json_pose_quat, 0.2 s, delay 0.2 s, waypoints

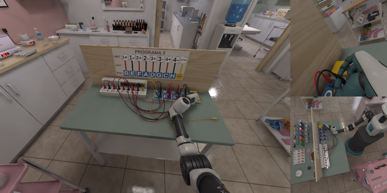R 723 -388 54, 91 -10 -41, -11 -99 0, 0, tips 17 36 106, 19 57 107, 7 45 62, -10 43 56, -22 42 51. Base. Head -6 35. Camera 142 -12 567, 74 -8 -67, -10 -99 1
{"arm": {"position": [0.723, -0.388, 0.054], "rotation": [0.031, 0.837, -0.044, 0.544], "gripper": 0.000, "thumb": [0.017, 0.036, 0.106], "index": [0.019, 0.057, 0.107], "middle": [0.007, 0.045, 0.062], "ring": [-0.010, 0.043, 0.056], "little": [-0.022, 0.042, 0.051]}, "base": [0.000, 0.000, 0.000], "head": [-0.101, 0.603]}

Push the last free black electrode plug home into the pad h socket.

{"arm": {"position": [0.715, -0.387, 0.048], "rotation": [0.031, 0.839, -0.044, 0.542], "thumb": [0.021, 0.053, 0.097], "index": [0.023, 0.040, 0.095]}}
